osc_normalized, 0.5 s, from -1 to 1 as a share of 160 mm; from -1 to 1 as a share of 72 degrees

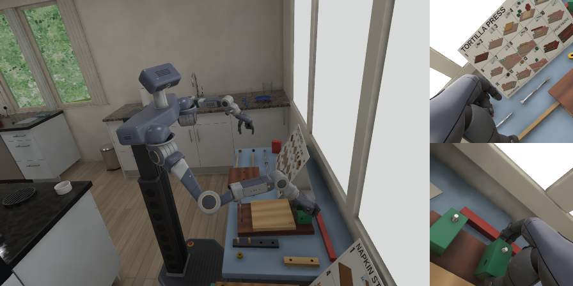R 678 -210 78, 0 2 -100, 100 7 0, 57, tips 15 10 124, 24 82 125, 6 82 125, -10 43 56, -22 41 51. L 414 358 244, 0 0 -100, -98 17 0, 43, tips 15 -7 125, 15 -87 125, 6 -43 74, -10 -40 66, -22 -39 59. Base. Camera 502 -1082 887, -19 88 -43, 98 15 -13

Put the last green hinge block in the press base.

[-0.002, 0.003, -0.028, 0.000, 0.000, 0.000, -0.36, -0.005, -0.170, 0.019, 0.005, 0.100, 0.006, 0.005, 0.093, 0.013, 0.000, 0.000, 0.000, 0.000, 0.000, 0.000, 0.000, 0.000, 0.000, 0.000, 0.000, 0.000, 0.10, 0.000, 0.000, 0.000, 0.000, 0.000, 0.000, 0.000, 0.000, 0.000, 0.000, 0.000, 0.000, 0.000, 0.000, 0.000, 0.000, 0.000, 0.000]
